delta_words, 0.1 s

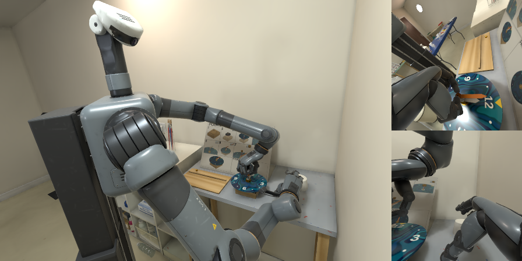R 330 515 720, 7 60 80, 72 -59 38, 96, tips 17 -13 122, 29 104 124, 6 107 125, -18 107 121. L 194 503 794, 0 100 -1, 100 0 6, 2, tips 17 -32 108, 25 -56 109, 6 -45 65, -13 -42 58. Base. Camera 592, -3 30 95, 99 11 0

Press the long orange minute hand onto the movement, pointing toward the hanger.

R right 0 tipaway 0t500500500i500502500m500500500r500500500 L down 2 close 2t501495497i500505498m500500500r500501501 B500500500
